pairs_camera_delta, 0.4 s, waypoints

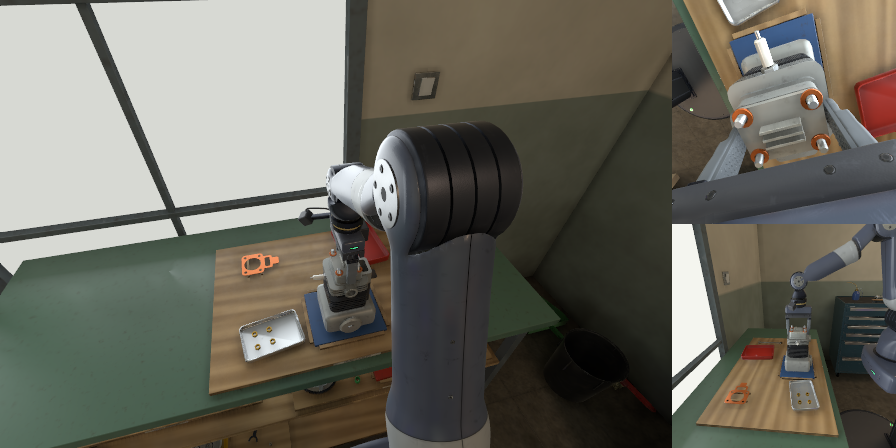R 22 93 735, 0 76 65, -25 -63 74, 80. Base. Camera 757, 0 -76 -65

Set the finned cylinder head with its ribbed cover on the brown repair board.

position x=+0 y=-5 z=-4 rotation rx=-0.1 ry=+0.0 rz=+0.0 grip=-12
